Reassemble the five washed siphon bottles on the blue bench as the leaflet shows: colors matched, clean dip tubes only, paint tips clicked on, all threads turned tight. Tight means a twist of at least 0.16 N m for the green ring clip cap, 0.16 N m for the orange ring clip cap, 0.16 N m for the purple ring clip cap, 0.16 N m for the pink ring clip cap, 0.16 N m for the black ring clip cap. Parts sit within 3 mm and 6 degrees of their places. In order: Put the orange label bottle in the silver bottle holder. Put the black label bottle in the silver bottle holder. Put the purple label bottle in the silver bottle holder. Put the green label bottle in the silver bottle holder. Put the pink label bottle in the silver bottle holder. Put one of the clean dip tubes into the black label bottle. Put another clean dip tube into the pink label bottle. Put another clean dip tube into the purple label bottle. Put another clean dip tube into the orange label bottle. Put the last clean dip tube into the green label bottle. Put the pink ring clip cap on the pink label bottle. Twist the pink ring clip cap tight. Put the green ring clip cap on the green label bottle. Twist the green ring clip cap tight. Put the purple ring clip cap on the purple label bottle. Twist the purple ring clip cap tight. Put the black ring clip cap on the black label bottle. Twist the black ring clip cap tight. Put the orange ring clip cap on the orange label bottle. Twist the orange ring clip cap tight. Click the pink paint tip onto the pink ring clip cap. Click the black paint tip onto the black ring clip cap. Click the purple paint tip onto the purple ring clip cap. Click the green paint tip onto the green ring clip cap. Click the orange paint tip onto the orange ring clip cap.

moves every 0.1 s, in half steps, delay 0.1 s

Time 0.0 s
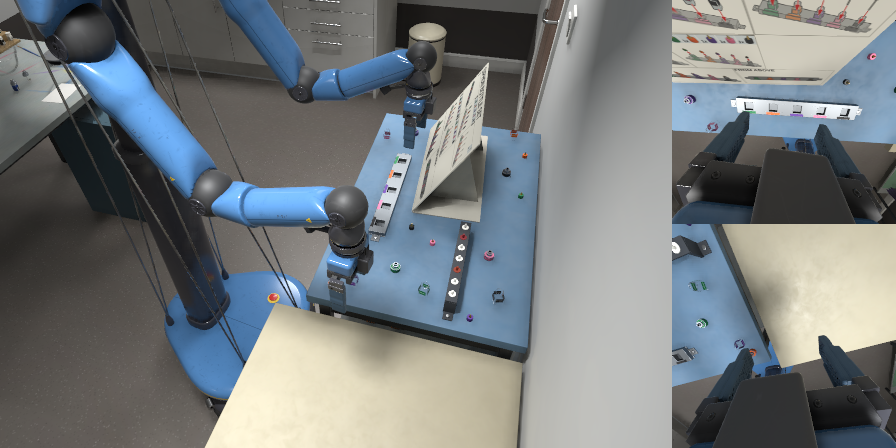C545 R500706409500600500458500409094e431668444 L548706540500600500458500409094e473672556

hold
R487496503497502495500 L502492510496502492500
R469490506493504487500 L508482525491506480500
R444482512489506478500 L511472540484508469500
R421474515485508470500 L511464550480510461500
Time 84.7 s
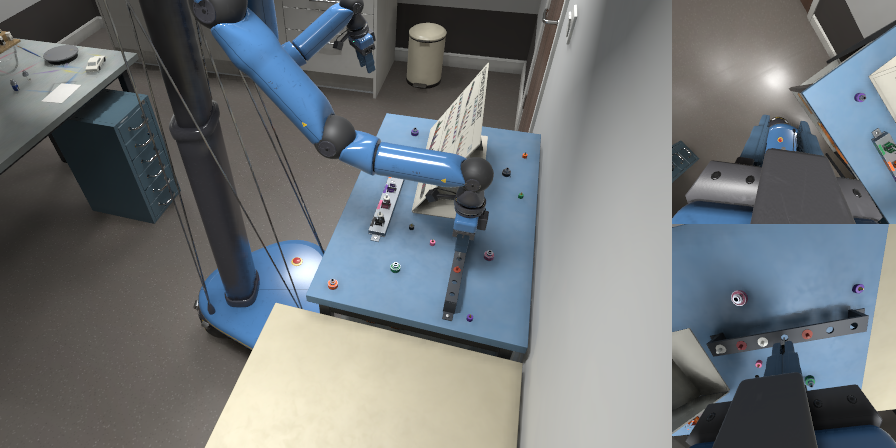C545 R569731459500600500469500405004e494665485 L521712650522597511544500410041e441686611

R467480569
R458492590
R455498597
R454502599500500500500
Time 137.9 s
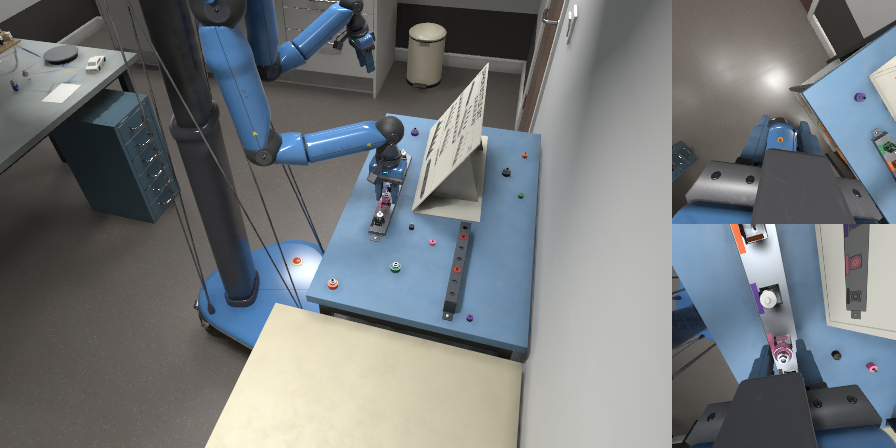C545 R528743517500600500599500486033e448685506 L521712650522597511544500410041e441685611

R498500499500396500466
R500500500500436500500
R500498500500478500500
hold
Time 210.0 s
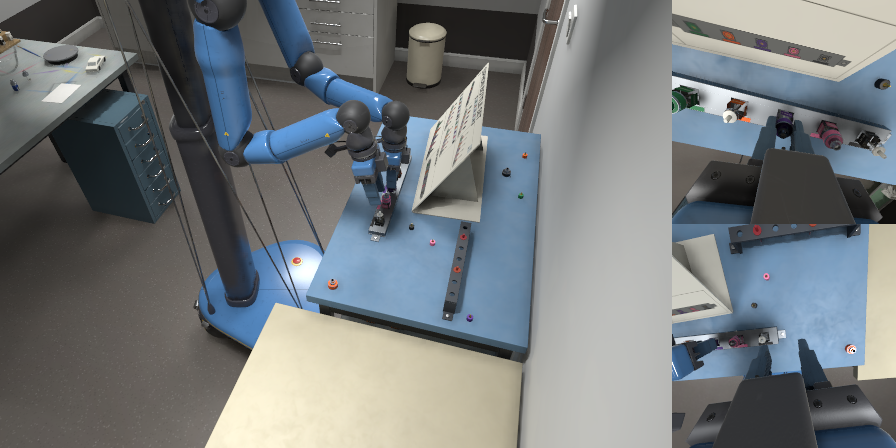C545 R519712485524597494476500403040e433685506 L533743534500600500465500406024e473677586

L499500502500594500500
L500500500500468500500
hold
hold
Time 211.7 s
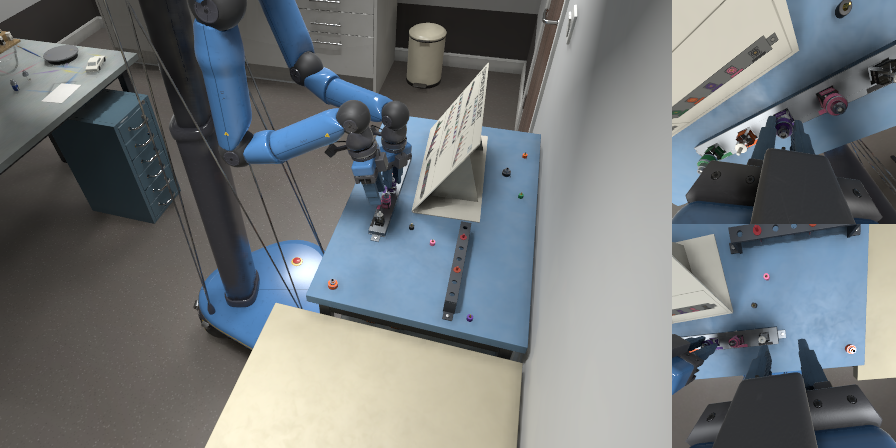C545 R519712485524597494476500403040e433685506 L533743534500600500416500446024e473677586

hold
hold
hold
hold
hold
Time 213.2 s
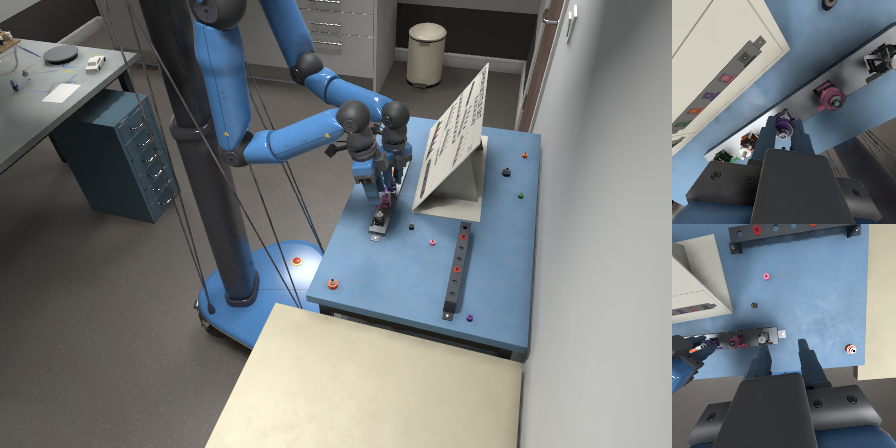C545 R519712485524597494476500403040e433685506 L533743534500600500408500461024e473677586

L500500500500530500500
L500500500500498500500
hold
hold
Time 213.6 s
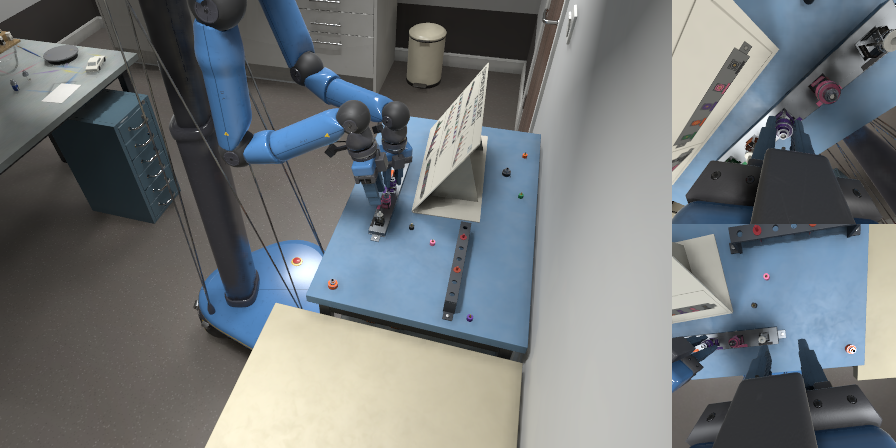C545 R519712485524597494476500403040e433685506 L533743534500600500405500469024e473677586

hold
hold
L500500500500500500510
hold
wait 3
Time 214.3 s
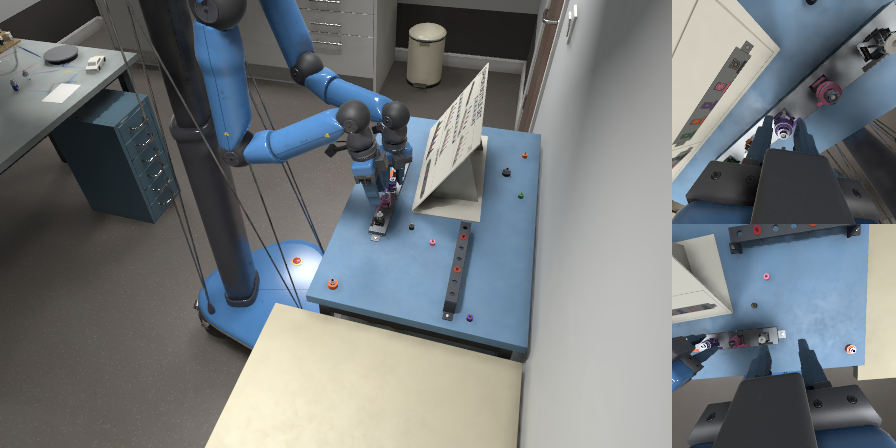C545 R519712485524597494476500403040e433685506 L533743534500600500405500469034e473677586

hold
L499486502
L499470502500500500506
L500462500
L500462500
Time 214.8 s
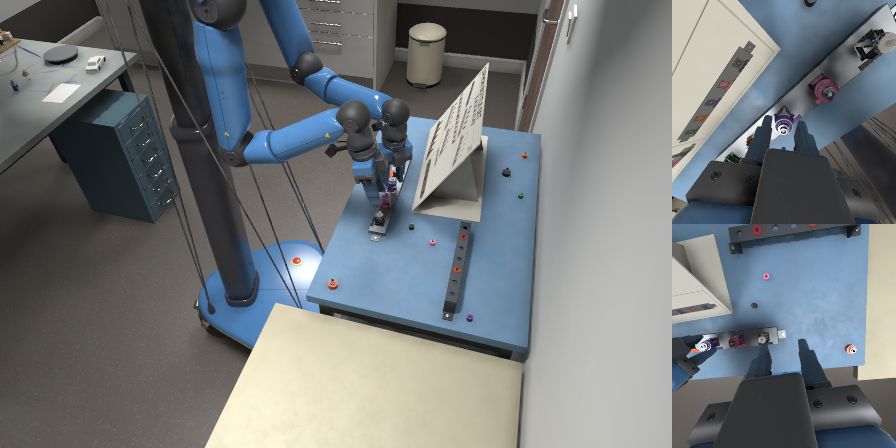C545 R519712485524597494476500403040e433685506 L533740534500600500405500469034e473677587

L500468500
L500476500
hold
hold
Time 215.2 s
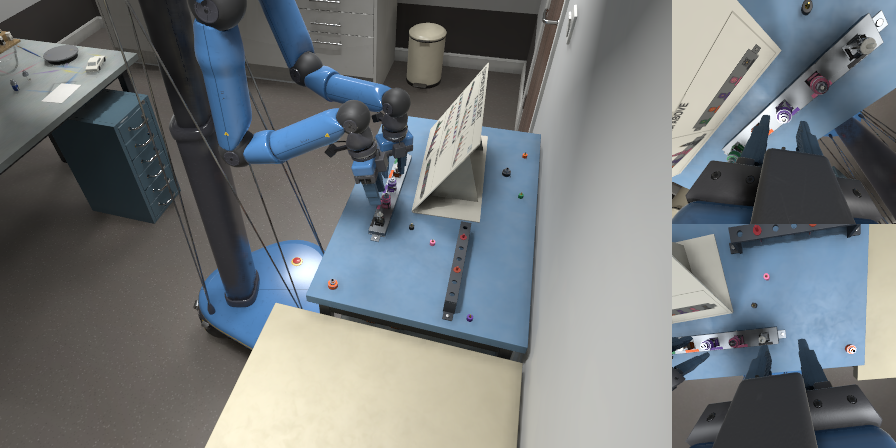C545 R519712485524597494476500403040e433685506 L533733534500600500405500469040e473677587

hold
L500498500
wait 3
B500501499
B500505497
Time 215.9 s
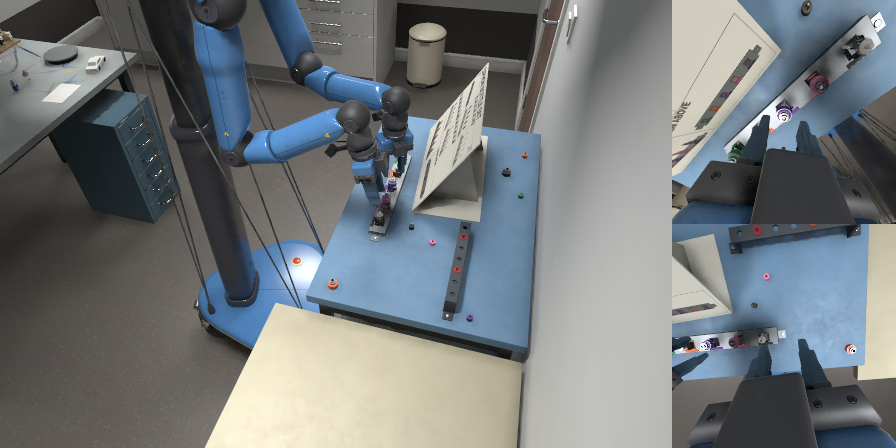C545 R519712485524597494476500403040e433685506 L533733534500600500405500470040e473677587

B499510493
B499515489
B499519485
B499524482
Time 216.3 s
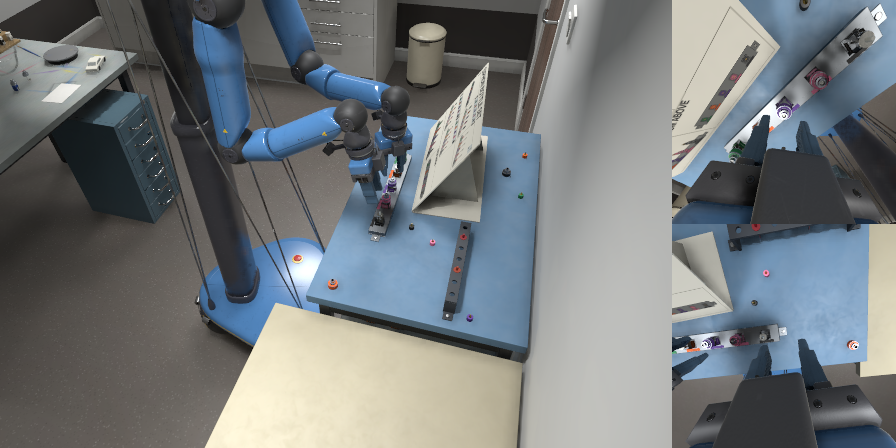C545 R517712487524597494473500404040e432685510 L532733536500600500404500472040e474677590

B499529478
B499534475
B499538472
B499541469
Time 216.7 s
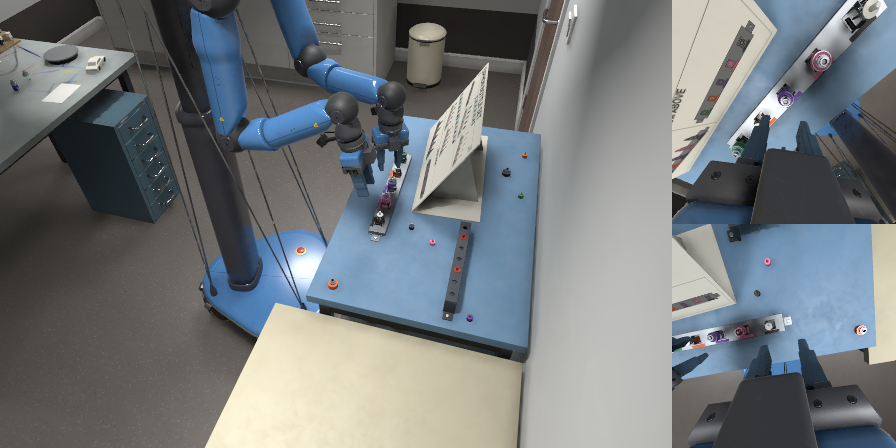C545 R512712494523597492467500406040e429685522 L531733542500600500402500479040e476677599

B499545466
B498549463
B498552461
B499554459
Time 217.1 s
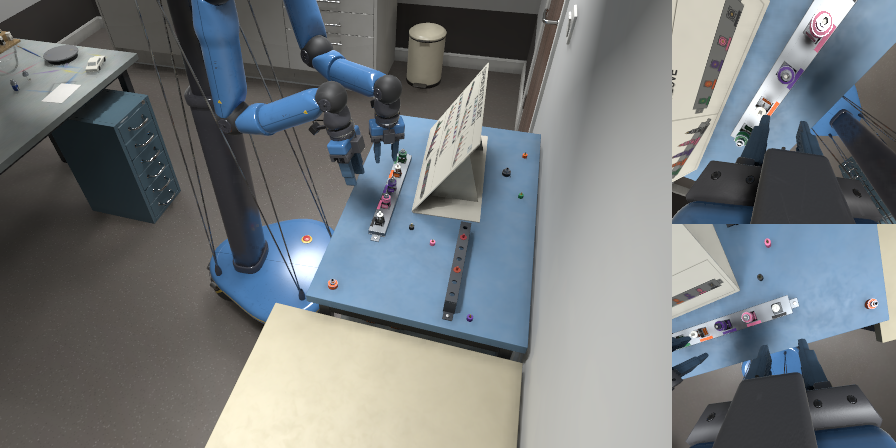C545 R505712506522597489456500410040e425685541 L529733551500600500401500490040e480677613

B499556458
B499559456
B499560455
B499561454
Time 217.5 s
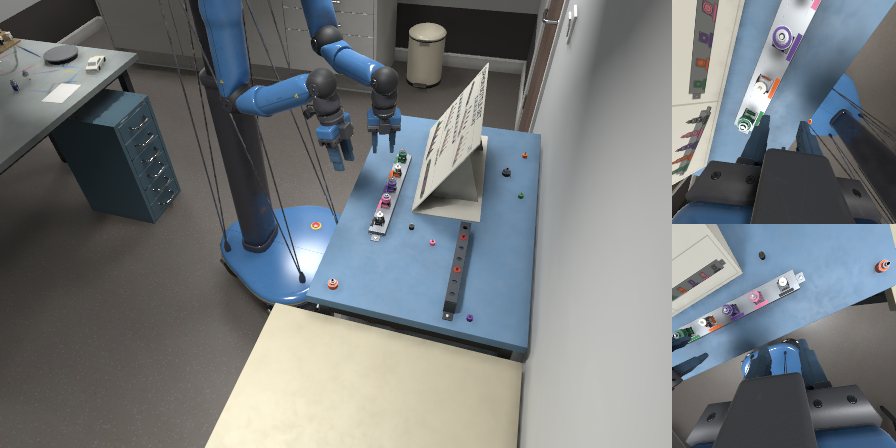C545 R498712521521597486445500417040e424685566 L528733562500600500400500503040e488677630

L500500500 B499562453
B499563453
B499563453
B499562454
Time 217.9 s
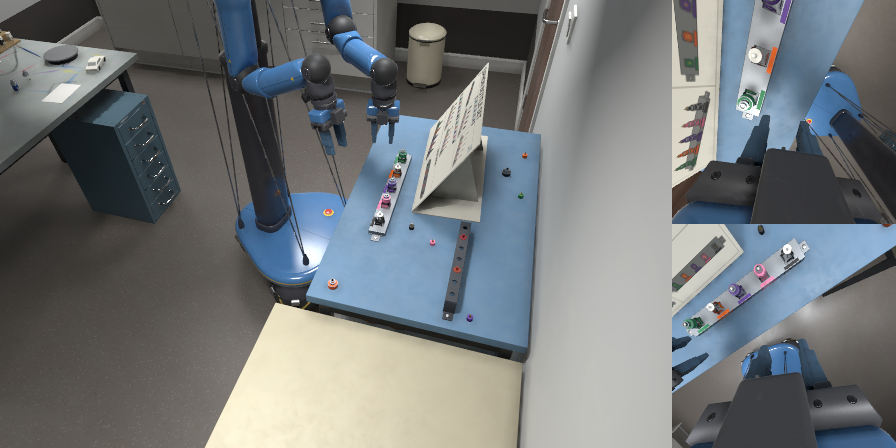C545 R493712538518597483433500425040e427685593 L529733574500600500402500517040e499677647

B499560455
B499559455
B499558456
B499556458
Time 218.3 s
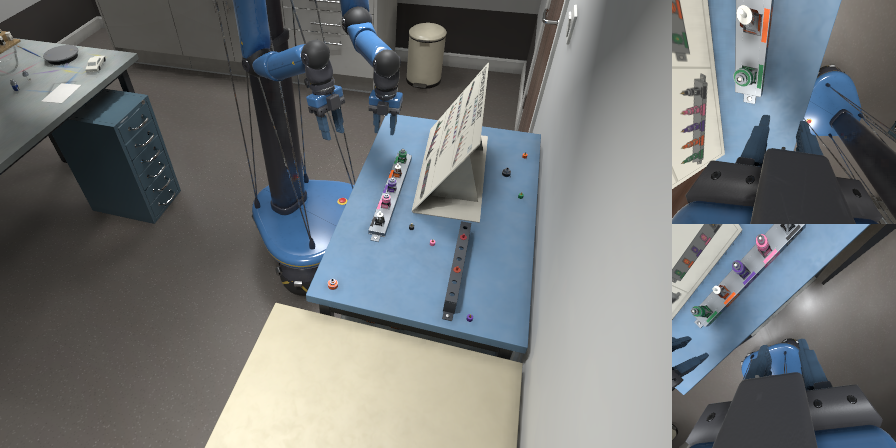C545 R491712555516597481423500436040e433685619 L531733586500600500405500531040e512677662

B499553460
B499551462
B499548464
B499544467
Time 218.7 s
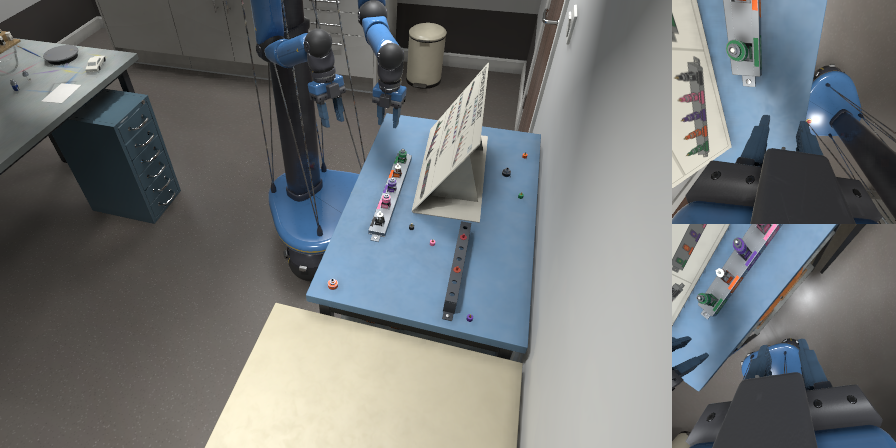C545 R491712572513597479415500447040e444685646 L535733597500600500410500544040e528677676

B498540470
B498536473
B499532476
B499527479
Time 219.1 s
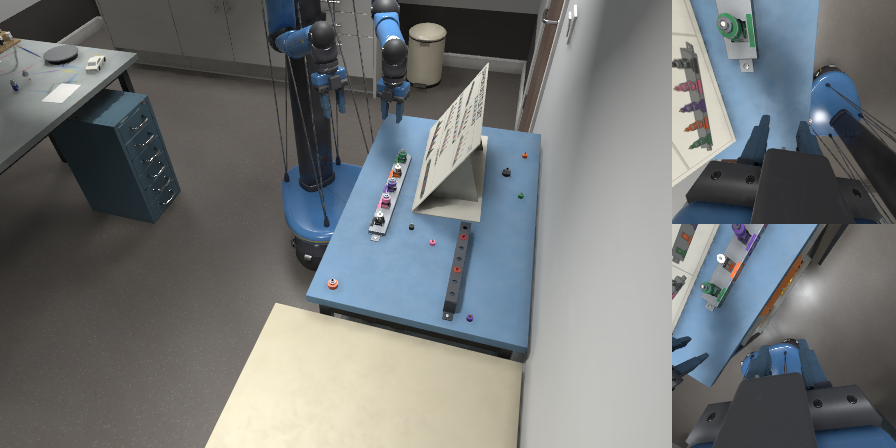C545 R493712582511597478411500454040e452685660 L539733604500600500414500551040e539677683

B499523483
B499518487
B499513490
B500508494
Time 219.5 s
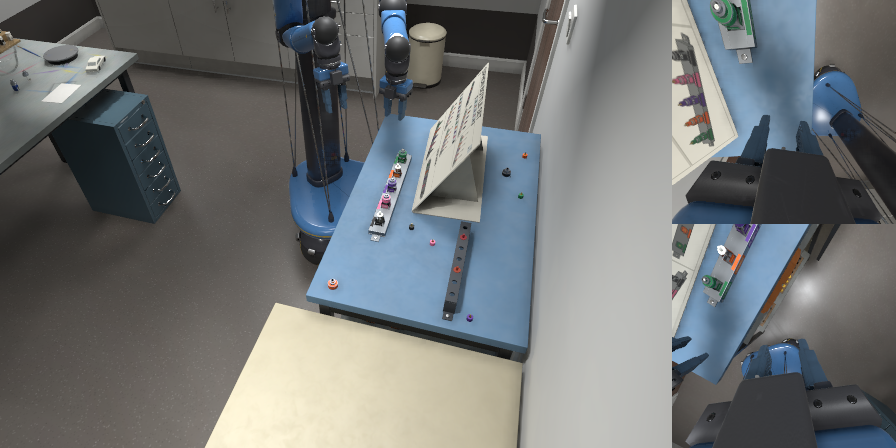C545 R494712587510597477409500458040e456685667 L541733607500600500417500555040e544677686

B500504497
B501505494
B503511486
B505521476
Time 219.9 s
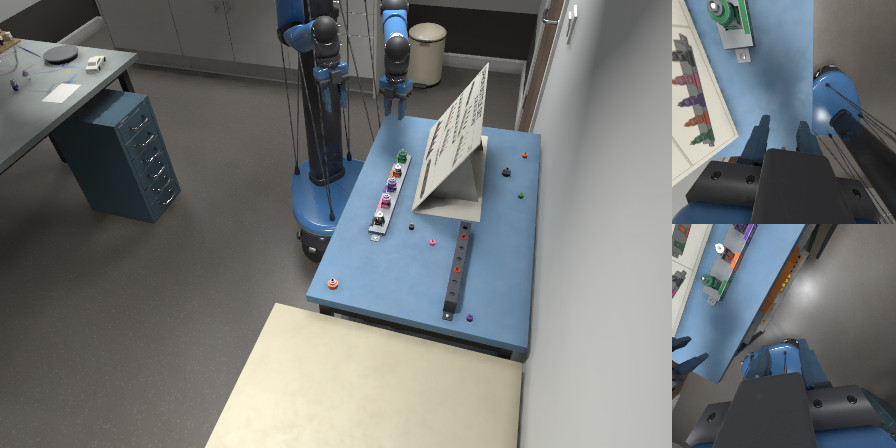C545 R492712588510597477408500460040e458685669 L540733606500600500418500557040e546677686

B507530466
B510538457
B512544449
B514550441
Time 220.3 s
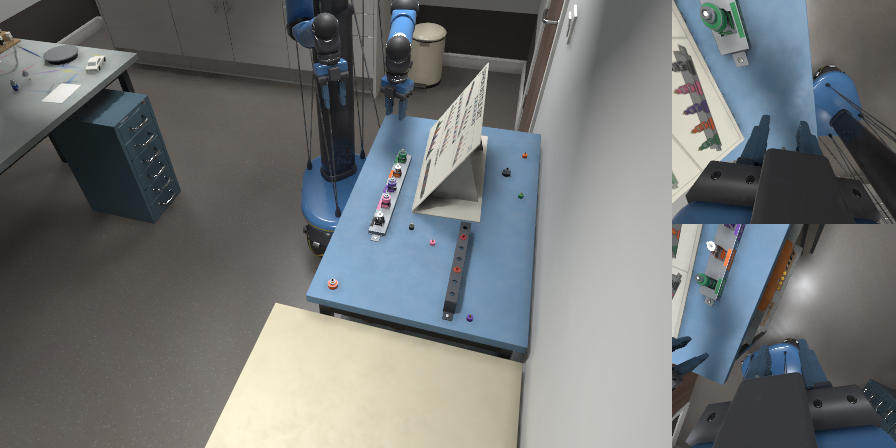C545 R493712594507597476404500470040e465685677 L542733607500600500425500566040e554677686

B516555435
B517559430
B518562426
B519564424
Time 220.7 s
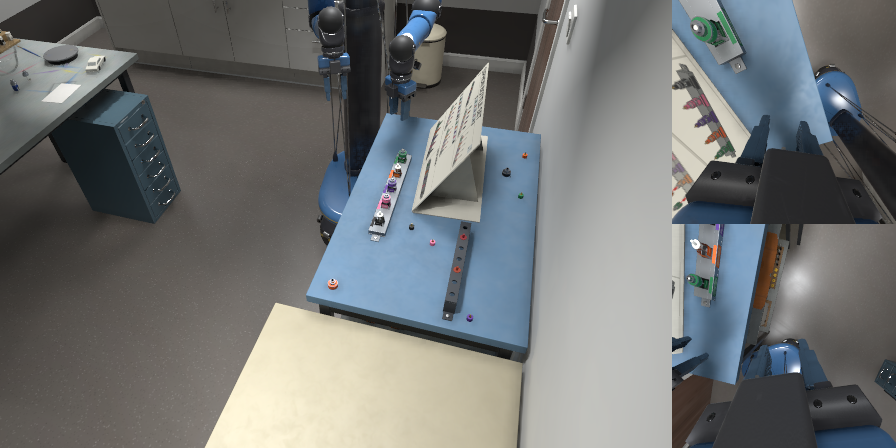C545 R494712604502597475400500491040e483685690 L544733607500600500440500580040e572677682

B519565423
B519565422
B519564425
B518561428
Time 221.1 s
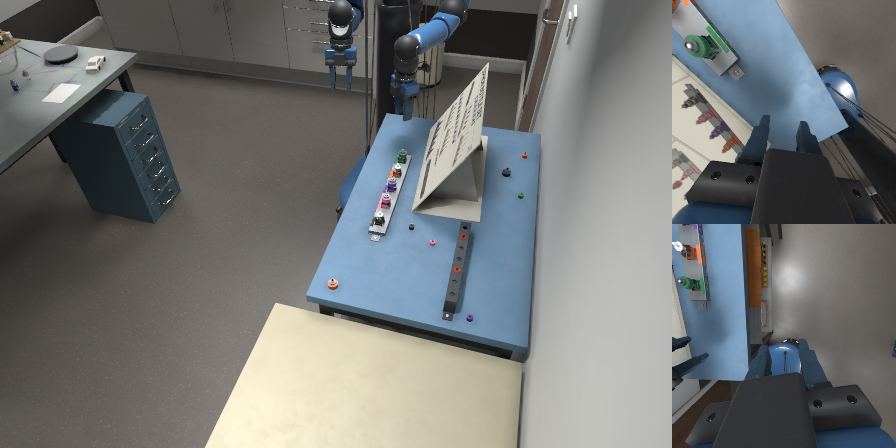C545 R498712615496597475401500515040e507685702 L548732606500600500460500592040e592677672

B516557432
B515552438
B513547445
B511540452
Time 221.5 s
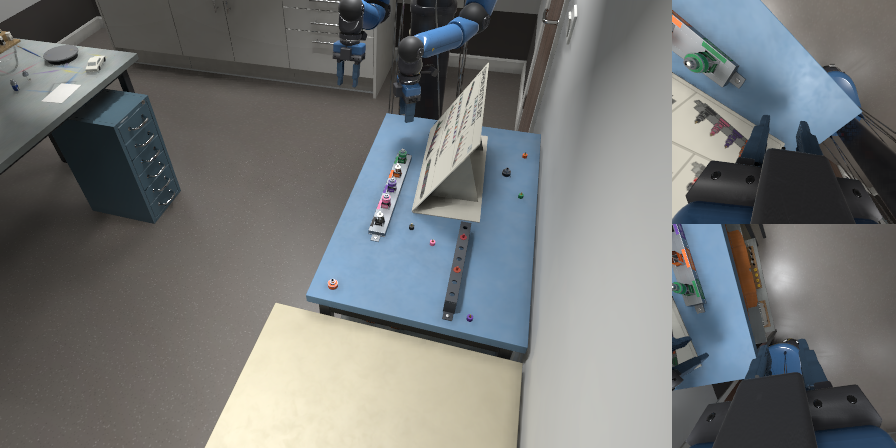C545 R503712623491597477406500534040e530685706 L550733604500600500480500598040e607677660

B508533461
B506525471
B504516481
B502508490
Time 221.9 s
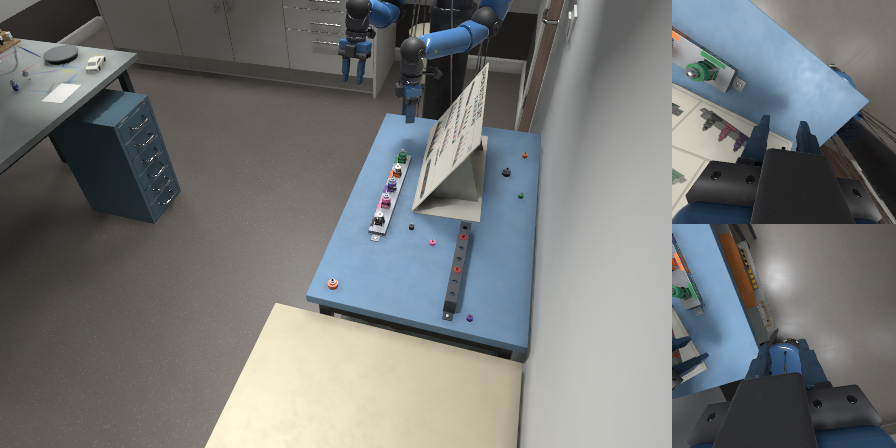C545 R507712627489597478410500544040e544685707 L551733603500600500491500600040e615677651

hold
hold
hold
hold
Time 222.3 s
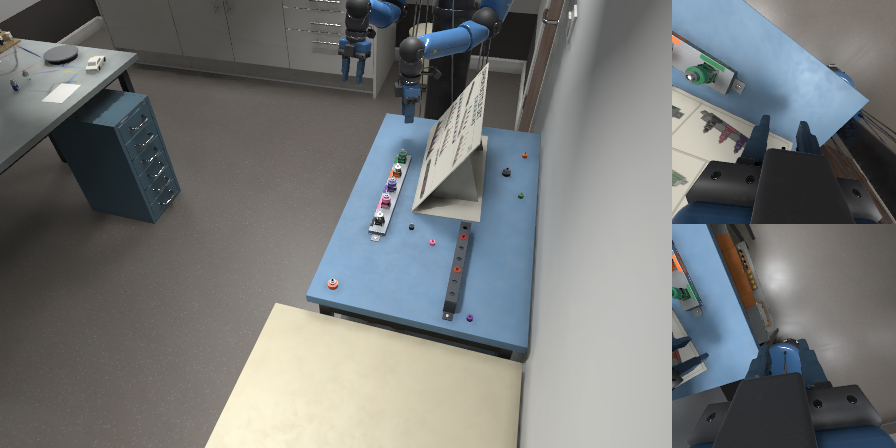C545 R506712628489597478411500545040e546685707 L550733603500600500492500600040e616677650

hold
hold
hold
hold
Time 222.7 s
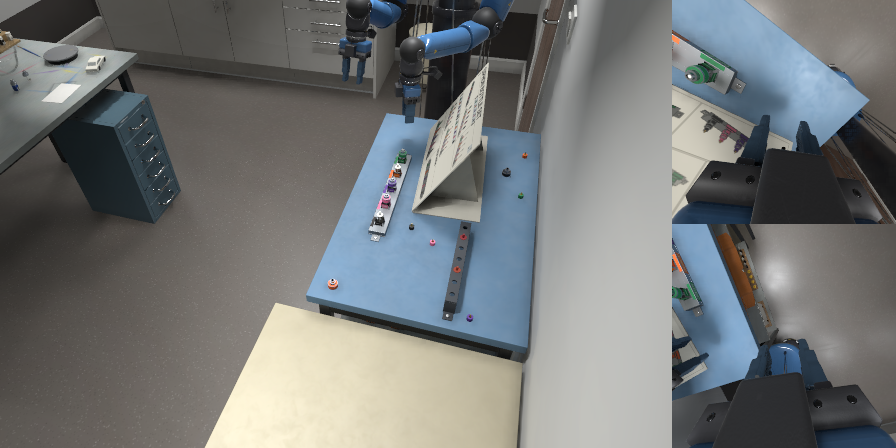C545 R507712628489597478411500545040e546685707 L551733603500600500492500600040e616677650

L517500517500496500512
L541500536500492500500
L562500553500488500500
L578500566500484500500
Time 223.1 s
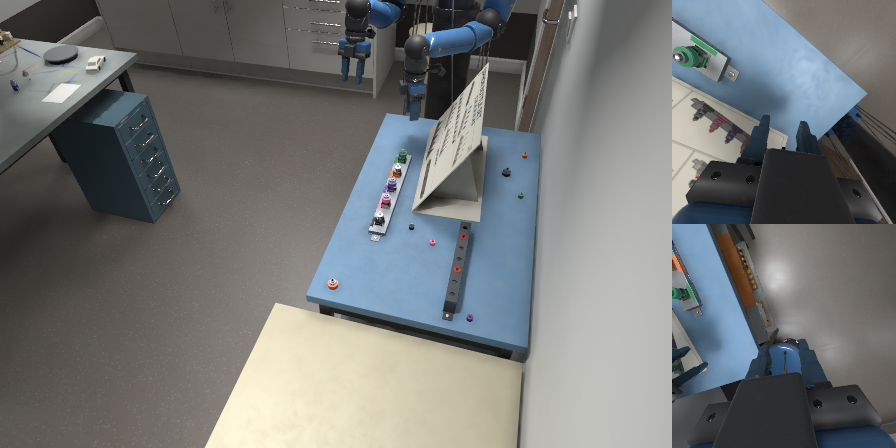C545 R506712628489597478411500545040e546685707 L556733608500600500487500599040e620679653

L584500571500482500500
L585502569500482500500
L588502566500480500500
L591502559500476500500
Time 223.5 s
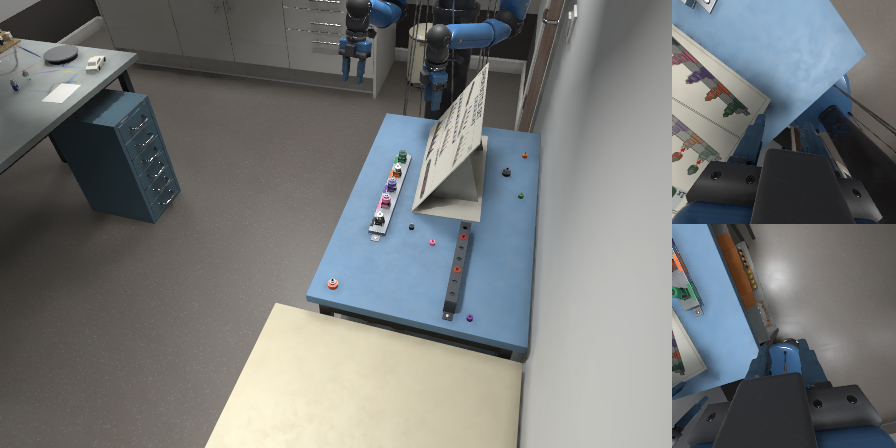C545 R506712628489597478411500545040e546685707 L575733624499600499474500597052e639685667

L597504545500472500500
L603506529500468503500
L605506507499462504500
L602508485497458503500
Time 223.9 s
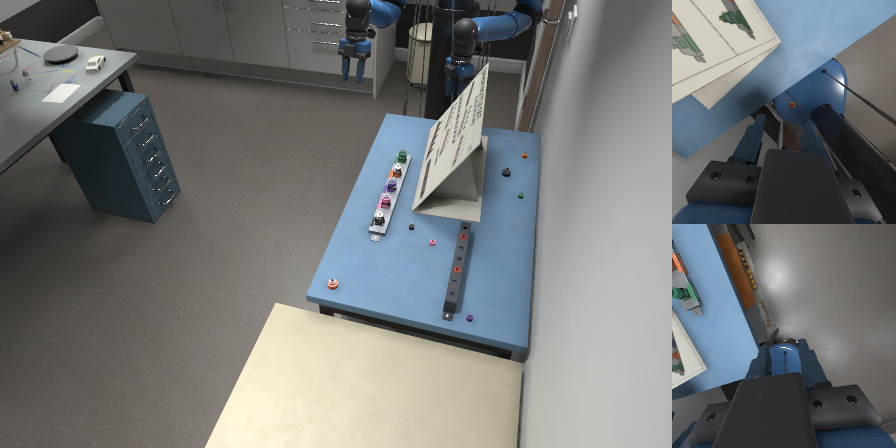C545 R506712628489597478411500545040e546685707 L597734632497600499452500588052e658684681

L595508459497456503500
L586508438495456503500
L574510421496458502500
L561512408496462502500
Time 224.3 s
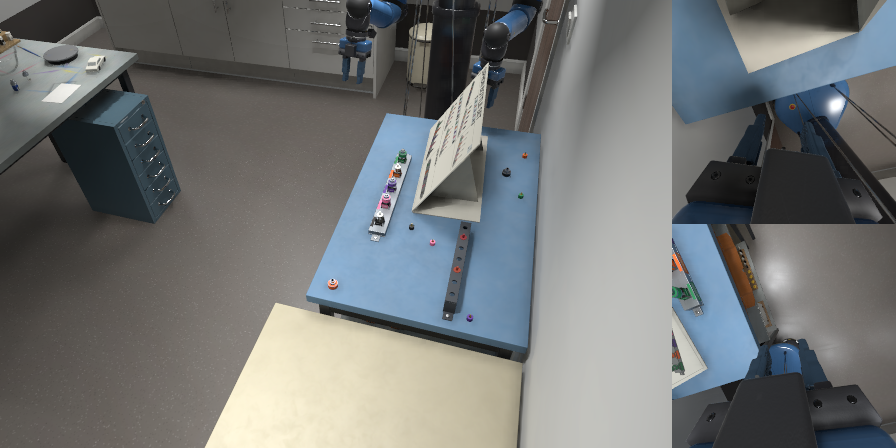C545 R506712628489597478411500545040e546685707 L618735623495600495426499567052e661682694

L548510400497466500500
L536510392498472499500
L521510388500476497500
L508510388501480496500
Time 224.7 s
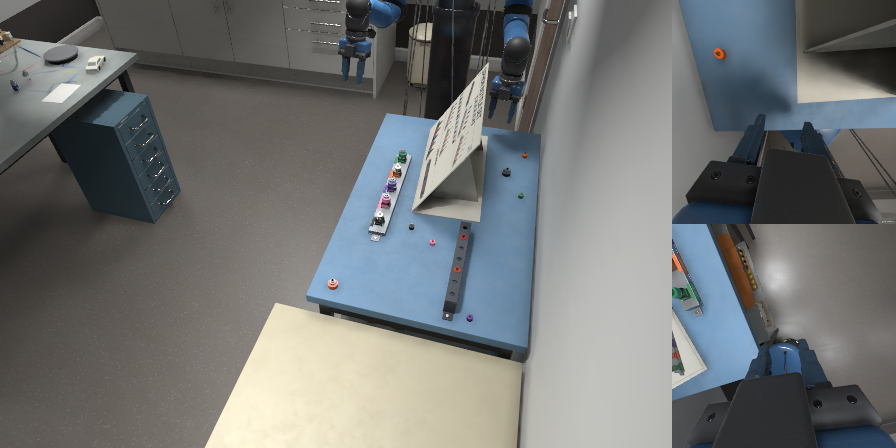C545 R506712628489597478411500545040e546685707 L627738600495600493412499547052e650685685

L497508389503486497500
L488506390504490498500
L484506392505490497500
L482508395505490497500
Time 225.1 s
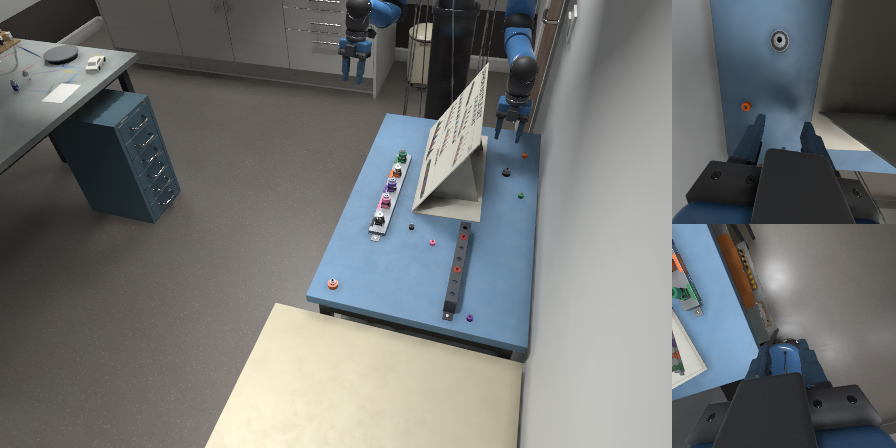C545 R506712628489597478411500545040e546685707 L626740573498600497407500536052e643683653

L483508404504492498500
L485510416501494498500
L491514438501496498500
L493514464
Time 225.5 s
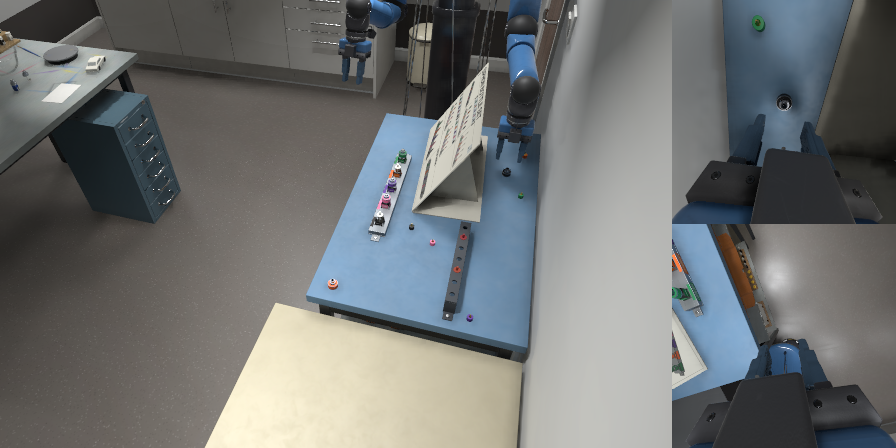C545 R506712628489597478411500545040e546685707 L623743556500600500405500532052e640678636

L497508485500498500500
L498502496
hold
hold
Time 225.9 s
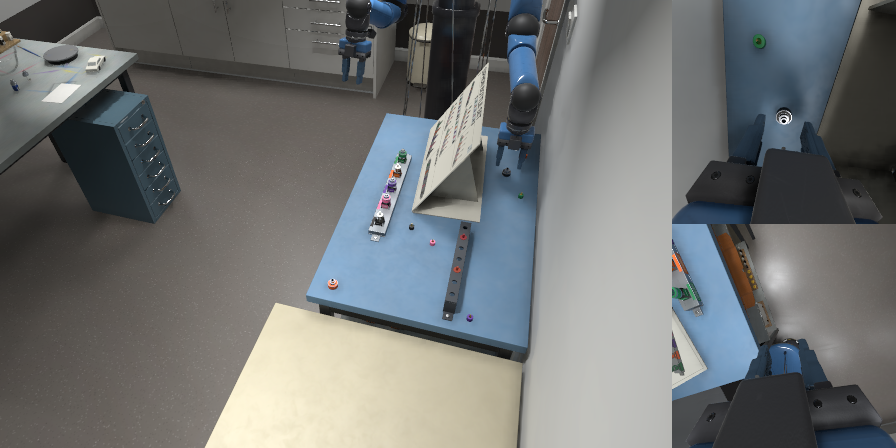C545 R506712628489597478411500545040e546685707 L623744552500600500405500530052e639675630

hold
L501518498
L500538497
L500538497
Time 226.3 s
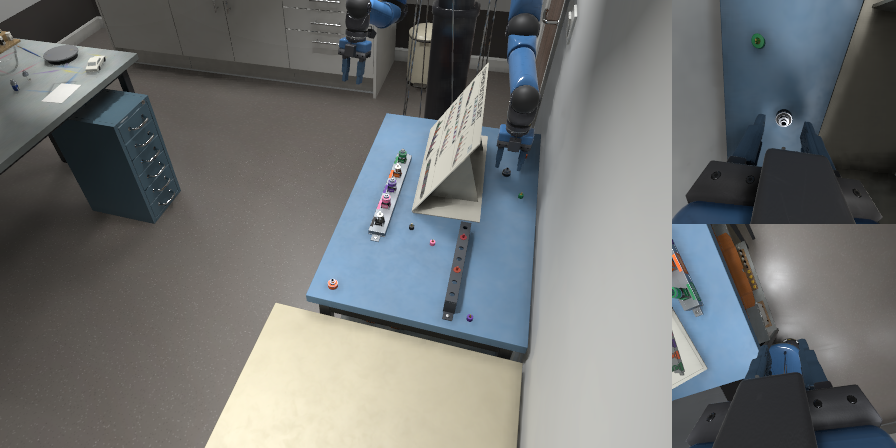C545 R506712628489597478411500545040e546685707 L623747552500600500405500531052e639674630

L500530500
L500516500
hold
hold
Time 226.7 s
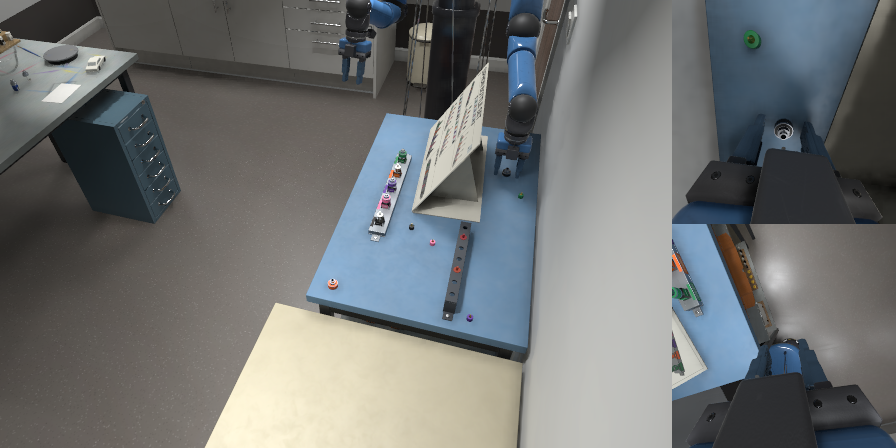C545 R506712628489597478411500545040e546685707 L623753552500600500405500531052e638673627

L500500503500502500460
L499500502500502500460
L500500500500500500460
hold
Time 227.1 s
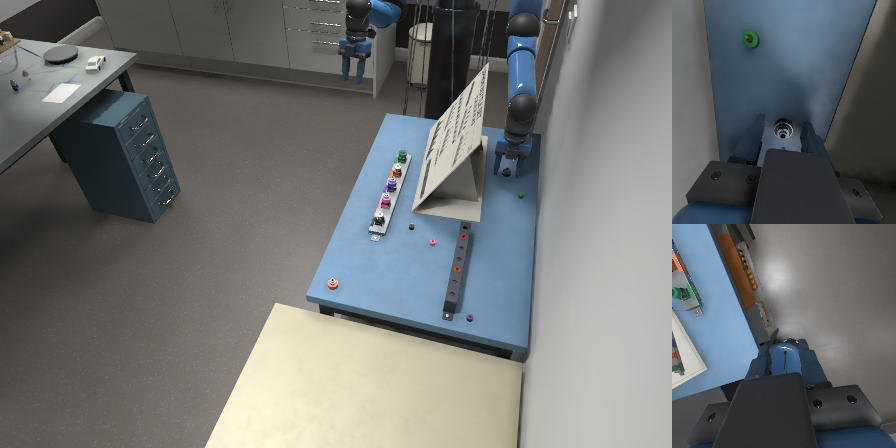C545 R506712628489597478411500545040e546685707 L622753552500600500405500531052e638673628

hold
L500498500500500500462
hold
hold
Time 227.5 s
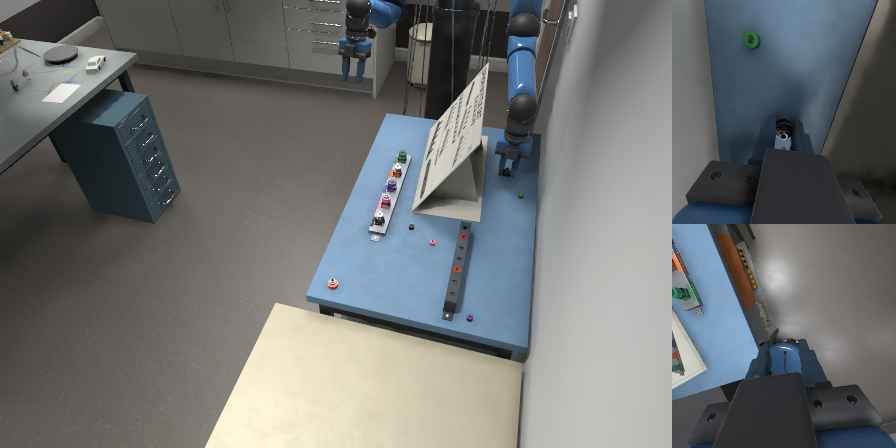C545 R506712628489597478411500545040e546685707 L623753552500600500405500531024e638673628

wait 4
L502482510497496500500
L508464522494492501500
L516460547490484502500
L525462571486476504500
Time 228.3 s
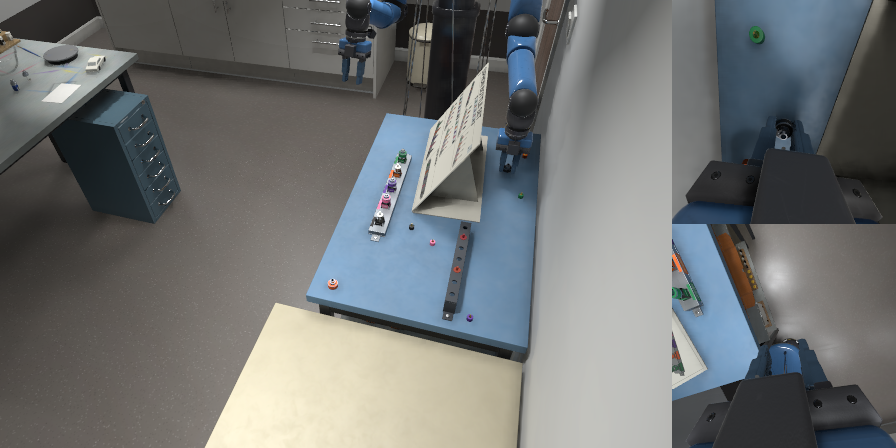C545 R506712628489597478411500545040e546685707 L624748555500600497404500527024e640678638

L530466586482470503500
L532468590480468502500
L534468592482468501500
L534468592482466501500
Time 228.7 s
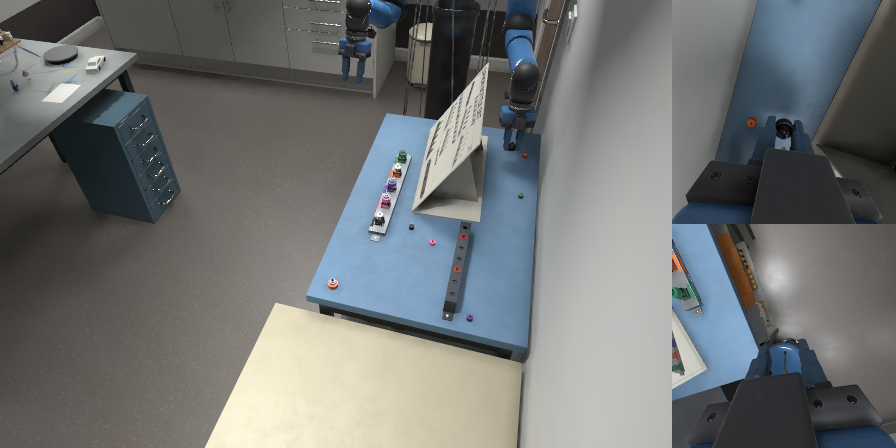C545 R506712628489597478411500545040e546685707 L630740574499598483400500505024e646685666

L535470590480466499500
L535470590481468498500
L534472585483470496500
L531478576484472497500
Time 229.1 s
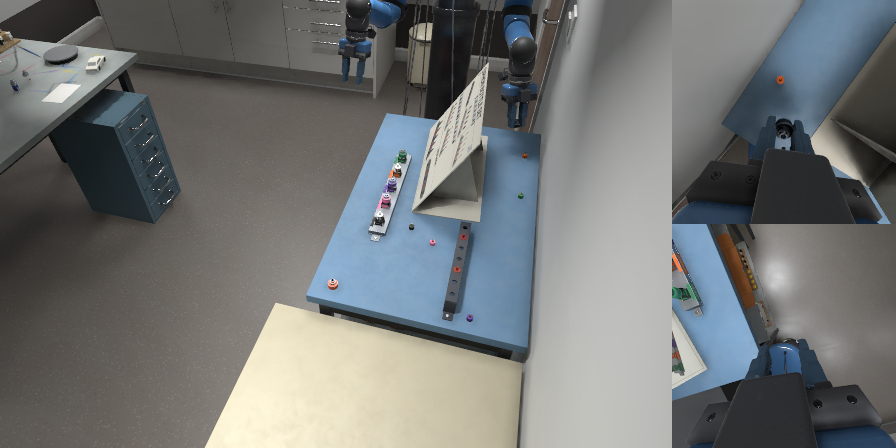C545 R506712628489597478411500545040e546685707 L637734591505596471401500483024e650684686

L523490557487480497500
L515502535493488497500
L507504516497494497500
hold
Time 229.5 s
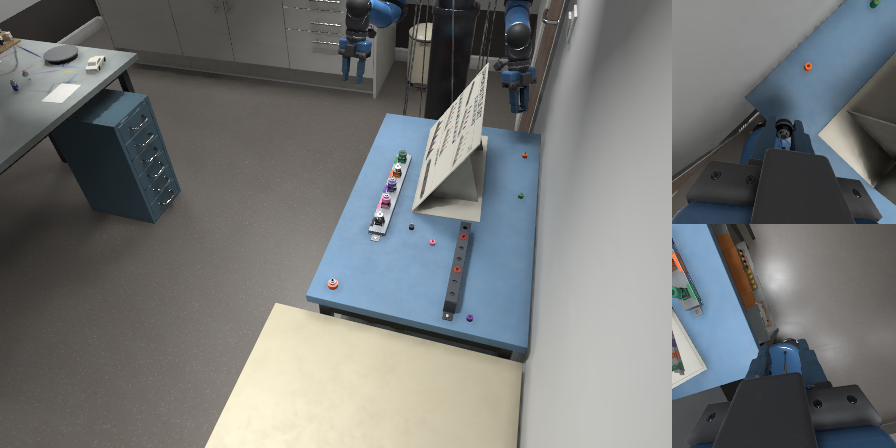C545 R506712628489597478411500545040e546685707 L642731605513592463406500467024e656680703

hold
hold
hold
B500498501
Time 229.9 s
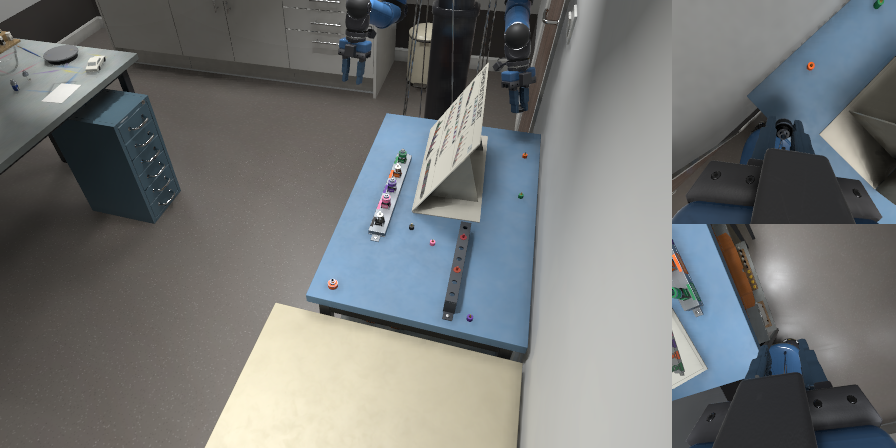C545 R506712628489597478411500545040e546685707 L642731605513592463406500467024e656680703

L502500501 B499494503
B499489505
B499484508
B499479510
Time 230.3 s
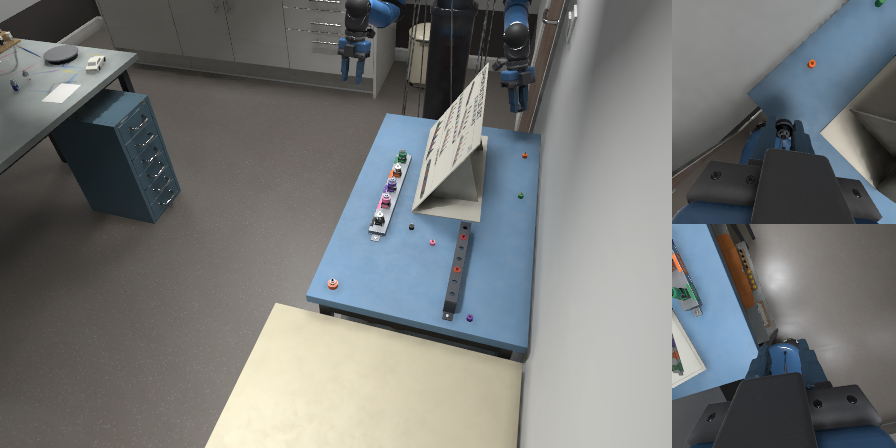C545 R505712628489597478410500544040e542685707 L641732606513592463406500466024e652680706

B498474512
B498470514
B498466516
B498463518
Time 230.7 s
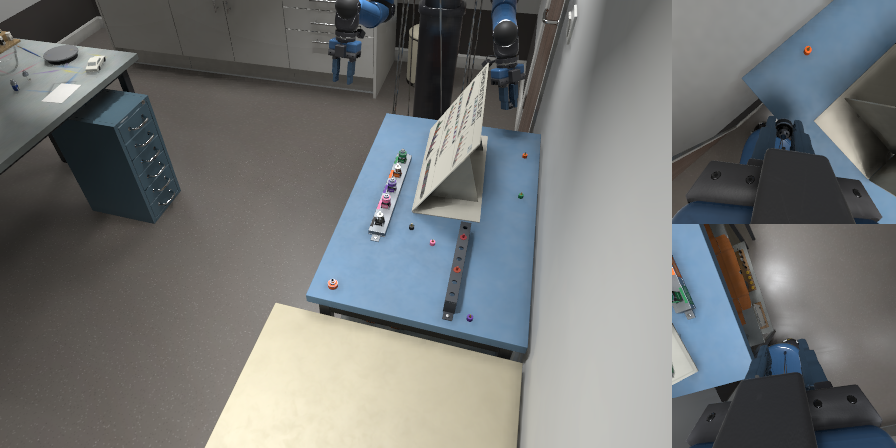C545 R497712628490597478409500541040e533685709 L634732611515592464407500463024e643680711

B498459520
B498456522
B498453523
B498451524
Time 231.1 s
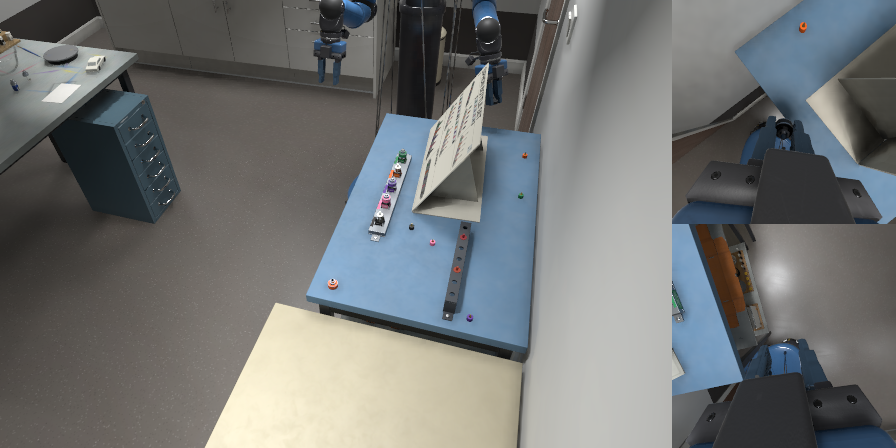C545 R485712627491597477407500536040e516685710 L623732619517592465410500457024e626680719

B497449525
B497447526
B497445526
B498444526
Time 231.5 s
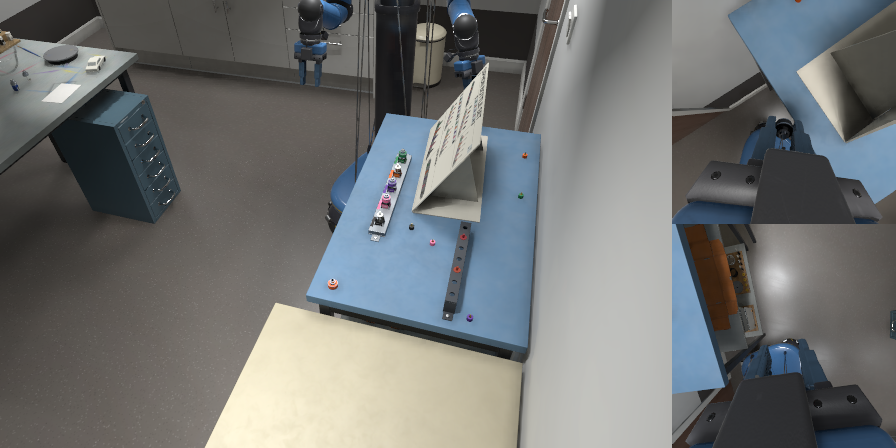C545 R468712625493597476404500527040e488685710 L605732629520592466414500449024e597680729

B498444527
B497445527
B497445527
B497445527
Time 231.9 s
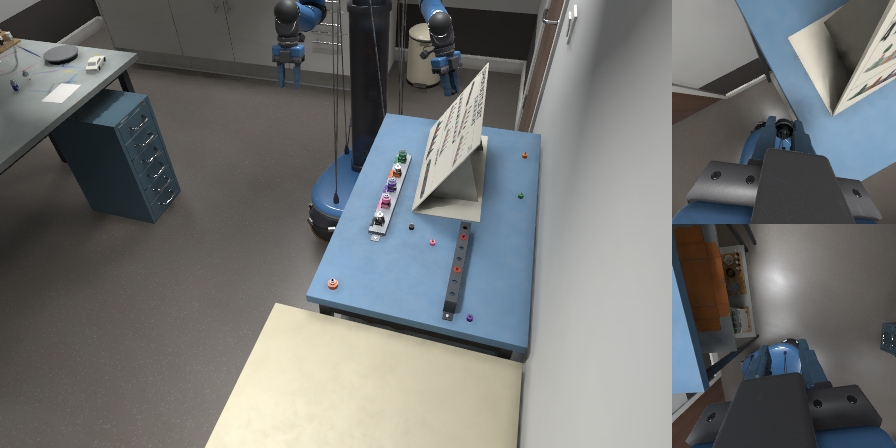C545 R453712622495597476402500520040e471685709 L590732636522592468418500443024e577680735

B498447526
B497449525
B497451524
B498453522
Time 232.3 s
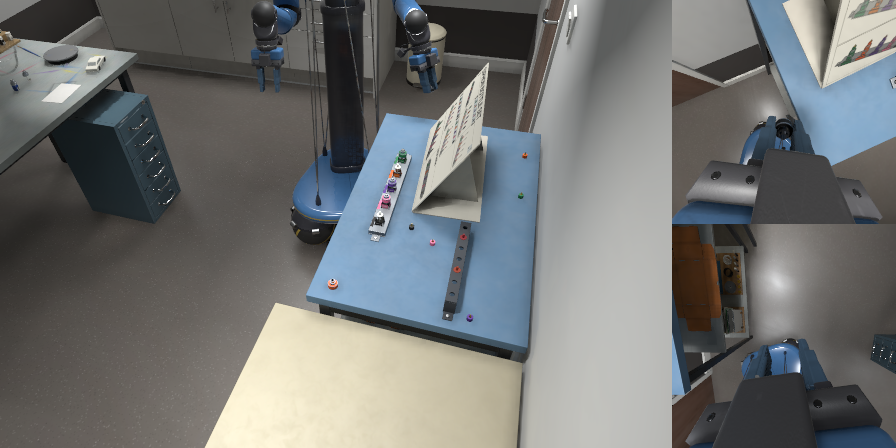C545 R437712618497597475401500512040e448685705 L573731643525592470423500437024e552680740

B498456521
B498459520
B498462518
B498466516
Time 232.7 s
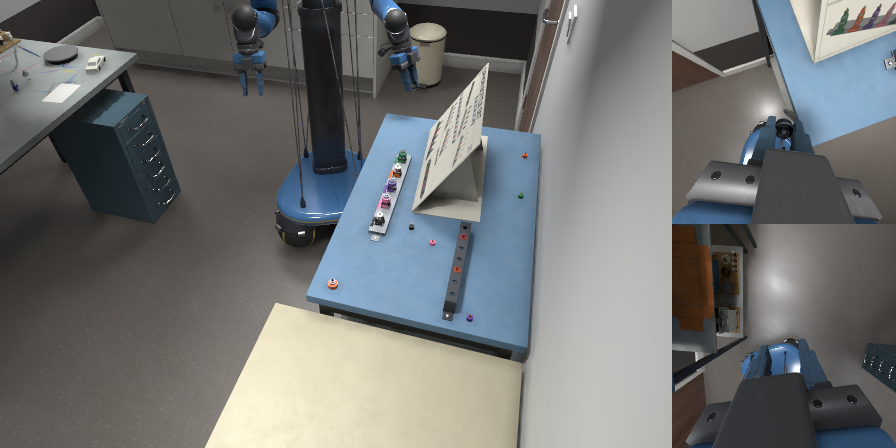C545 R425712613499597475400500505040e429685701 L558731647527592472427500432024e531680743

B498471515
B498475513
B498479510
B499484508
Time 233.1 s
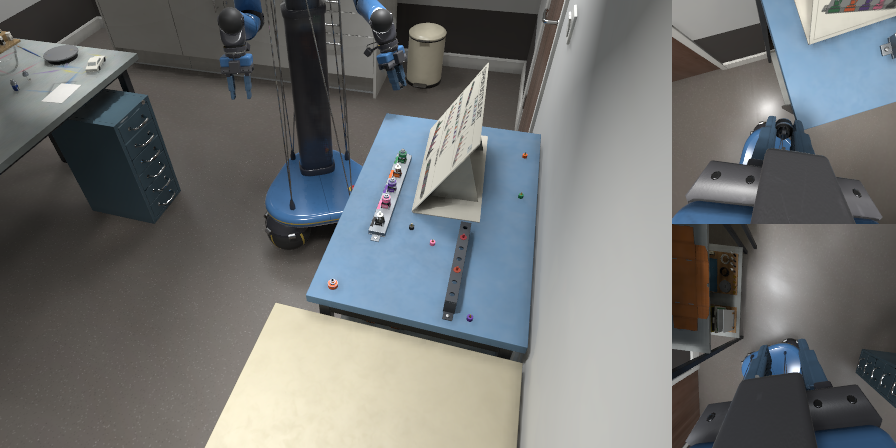C545 R415712609500597475400500500040e415685697 L547731649528592473431500428024e514680744

B500488506
B500493503
hold
B501498501
